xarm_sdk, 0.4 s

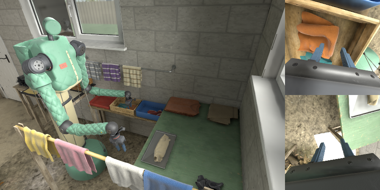R 808 -311 937, 24 0 -97, 97 0 24, 47. L 430 519 662, 0 6 -100, -1 -100 -6, 50. Base. Camera 1359 -1054 1974, -36 77 -53, 92 39 -6
right.set_servo_cartesian([807.9, -311.0, 937.4, 165.8, -0.2, 90.2])
right.set_gripper_position(360)
left.set_servo_cartesian([430.3, 519.4, 661.6, -176.3, 0.1, -0.4])
left.set_gripper_position(390)
base.move(0.0, 0.0, 0.0)

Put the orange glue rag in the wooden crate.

right.set_servo_cartesian([807.8, -311.1, 937.4, 165.9, -0.3, 90.2])
left.set_servo_cartesian([430.9, 510.1, 702.0, -171.2, 1.2, -6.3])
base.move(0.1, 0.0, 0.0)
